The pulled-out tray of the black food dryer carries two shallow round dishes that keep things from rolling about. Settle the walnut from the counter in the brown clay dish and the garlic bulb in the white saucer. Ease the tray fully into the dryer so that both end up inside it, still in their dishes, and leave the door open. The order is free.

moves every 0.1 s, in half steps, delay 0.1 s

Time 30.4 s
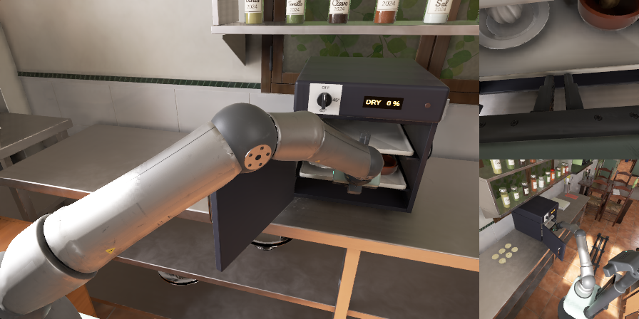C528 R580620442520568570596501472013e501544352

R505502509
R502500505
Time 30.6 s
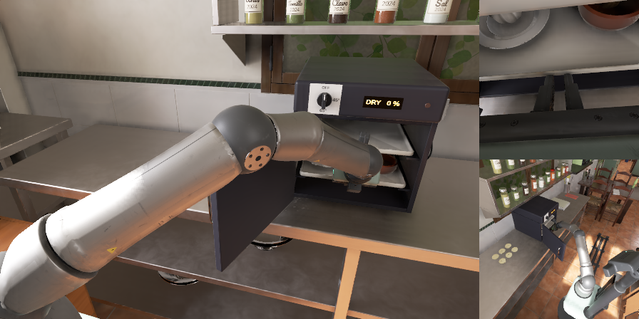C528 R581620443520568570596501472013e501545353

R500500504
R500500504
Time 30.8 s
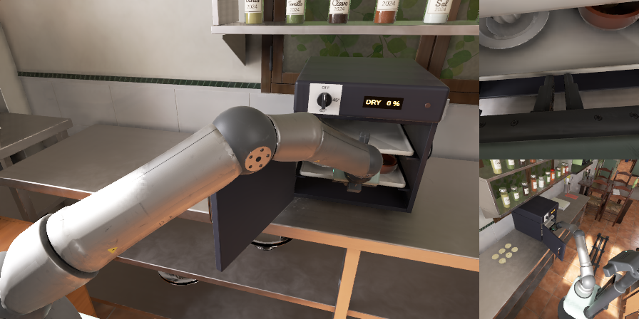C528 R581620443520568570596501472013e501545354

hold
R501500503
